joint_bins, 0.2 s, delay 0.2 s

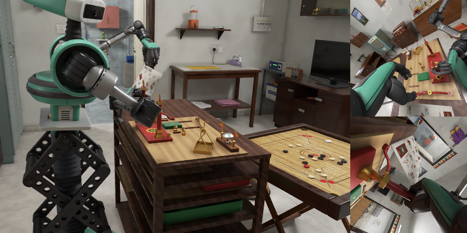R joints 59 3 -101 104 -38 -67 3, 396 220 169, 100 2 -1, -2 100 0, 0, tips 15 44 123, 23 53 125, 7 50 124, -10 41 58, -22 41 52. L joints 61 73 -28 96 114 -92 -43, 438 332 334, 2 -5 -100, -38 92 -6, 42, tips 15 -18 124, 23 -75 125, 7 -75 126, -10 -40 66, -21 -39 60. Torso joints 302. Base. Camera -61 -1365 563, 35 89 -29, 94 -35 3

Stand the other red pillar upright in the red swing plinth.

128 128 128 128 128 128 128 0 128 128 128 128 128 128 128 128 128 128 129 128 128 128 128 122 122 126 142 132 125 119 112 128 128 128 128 128 128 128 128 128 128 128 128 128 128 128 128 128 128 128
